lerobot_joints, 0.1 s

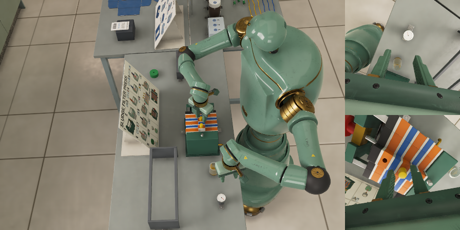R joints 75 14 -75 111 123 -134 111, 371 -10 192, -1 0 -100, -50 87 1, 32. L joints 128 75 -124 127 125 -100 -10, 368 339 239, 1 0 -100, 100 -1 1, 46. Torso joints 340. Base. Camera 668 910 1584, -10 -57 -81, -96 27 -7
{"right_j1.pos": 74.9, "right_j2.pos": 14.0, "right_j3.pos": -75.0, "right_j4.pos": 110.7, "right_j5.pos": 123.3, "right_j6.pos": -134.0, "right_j7.pos": 111.5, "right_grip.pos": 29, "left_j1.pos": 128.4, "left_j2.pos": 75.2, "left_j3.pos": -123.6, "left_j4.pos": 127.3, "left_j5.pos": 124.8, "left_j6.pos": -100.0, "left_j7.pos": -9.9, "left_grip.pos": 41, "t1.pos": 339.8, "forward.pos": 0.0, "left.pos": 0.0, "turn_left.pos": 0.0}

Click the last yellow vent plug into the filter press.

{"right_j1.pos": 76.6, "right_j2.pos": 14.0, "right_j3.pos": -75.1, "right_j4.pos": 110.8, "right_j5.pos": 124.9, "right_j6.pos": -133.8, "right_j7.pos": 111.9, "right_grip.pos": 29, "left_j1.pos": 128.4, "left_j2.pos": 75.2, "left_j3.pos": -123.6, "left_j4.pos": 127.4, "left_j5.pos": 124.8, "left_j6.pos": -100.0, "left_j7.pos": -9.9, "left_grip.pos": 41, "t1.pos": 339.9, "forward.pos": 0.0, "left.pos": 0.0, "turn_left.pos": 0.0}
